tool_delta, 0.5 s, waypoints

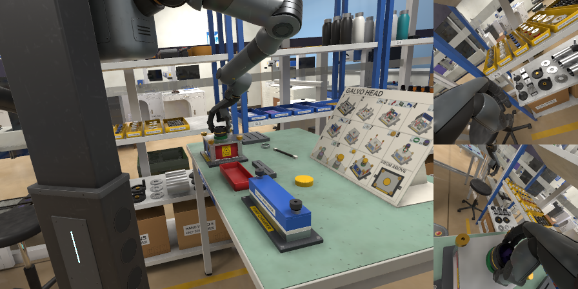R -6 252 1106, 1 100 1, -83 1 56, 54, tips 16 11 124, 27 82 125, 6 82 125, -13 40 66. L -592 289 1116, 1 100 0, 46 -1 -89, 12, tips 16 -32 123, 25 -61 124, 6 -61 125, -13 -40 67. Base. Camera 377, -2 28 96, 100 8 0

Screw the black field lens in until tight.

R501501498498501383499t500500500i500500500m500500500r500500500 L500500500t500500500i500500500m500500500r500500500 B500500500
